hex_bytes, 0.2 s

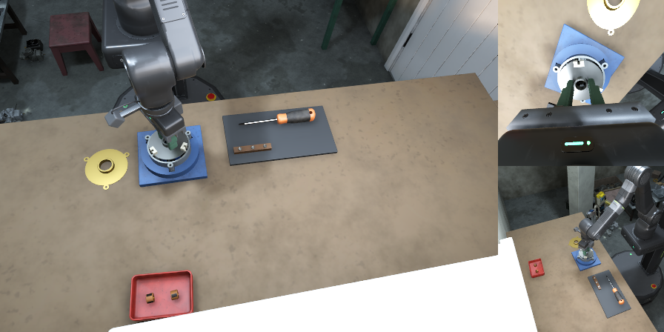R -150 671 425, 0 100 0, -65 0 76, 28. Base. Camera 750, 5 88 47, 100 -6 0

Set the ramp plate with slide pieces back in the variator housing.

80A7FE8077FD7FF82BC8F800800800
